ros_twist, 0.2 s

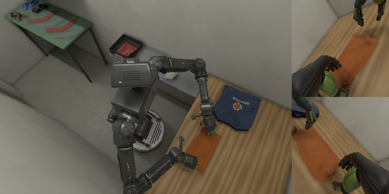R 461 -197 106, 6 0 -100, 99 12 6, 47, tips 15 16 124, 21 78 126, 4 79 126, -13 79 122, -27 81 109. L 507 49 93, 0 1 -100, -76 65 1, 66, tips 15 -6 124, 21 -87 125, 4 -87 125, -12 -88 121, -27 -90 109. Base. Camera 251 -325 1170, -21 38 -90, 92 39 -4

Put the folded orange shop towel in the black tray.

right_twist: {linear: {x: 0.000, y: 0.000, z: 0.000}, angular: {x: 0.00, y: 0.00, z: 0.00}}
right_gripper: {position: 0.048}
right_thumb: {thumb_x: 0.000, thumb_y: 0.000, thumb_z: 0.000}
right_index: {index_x: 0.000, index_y: 0.000, index_z: 0.000}
right_middle: {middle_x: 0.000, middle_y: 0.000, middle_z: 0.000}
right_ring: {ring_x: 0.000, ring_y: 0.000, ring_z: 0.000}
right_little: {little_x: 0.000, little_y: 0.000, little_z: 0.000}
left_twist: {linear: {x: -0.026, y: -0.013, z: 0.025}, angular: {x: -0.02, y: 0.00, z: -0.25}}
left_gripper: {position: 0.066}
left_thumb: {thumb_x: 0.000, thumb_y: 0.000, thumb_z: 0.000}
left_index: {index_x: 0.000, index_y: 0.000, index_z: 0.000}
left_middle: {middle_x: 0.000, middle_y: 0.000, middle_z: 0.000}
left_ring: {ring_x: 0.000, ring_y: 0.000, ring_z: 0.000}
left_little: {little_x: 0.000, little_y: 0.000, little_z: 0.000}
cmd_vel: {linear: {x: 0.000, y: 0.000}, angular: {z: 0.00}}
